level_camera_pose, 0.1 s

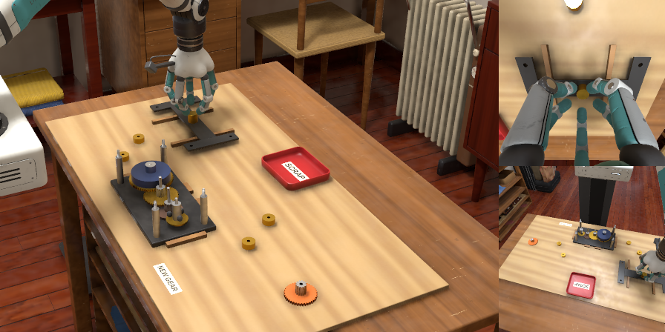R -124 919 1748, 0 100 0, 46 0 89, 38, tips 0 -27 146, 25 -8 147, 16 22 146, -16 22 146, -25 -8 146. Base. Camera 1748, 1 53 85, 100 -1 0
R469730687500600500546500589038t500500500i500500500m500500500r500500500l500500500 B500500500

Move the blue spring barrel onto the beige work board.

R468723683500600500546500589035t500501499i498501499m499499499r501498499l502501499
